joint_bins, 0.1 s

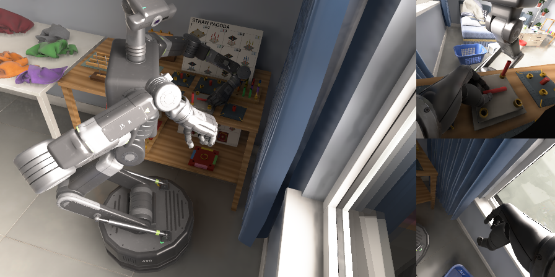R joints 73 131 -22 141 127 -73 22, 207 -336 1129, 0 0 -100, 100 8 0, 23, tips 15 20 125, 15 73 125, 7 44 74, -10 40 66, -22 39 59. L joints 66 47 -80 72 118 -109 -69, 339 296 794, -65 25 -72, 36 93 0, 1, tips 16 -34 125, 16 -57 126, 6 -44 74, -10 -40 66, -21 -39 59. Torso joints 249. Base. Camera 100 -948 1757, 15 70 -70, 99 -13 8

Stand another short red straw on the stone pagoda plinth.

128 128 128 128 128 128 128 62 128 128 128 128 128 128 128 128 128 128 128 128 128 128 128 128 128 128 128 128 128 128 0 127 130 129 128 128 128 128 128 128 128 128 128 128 128 128 128 128 128 128
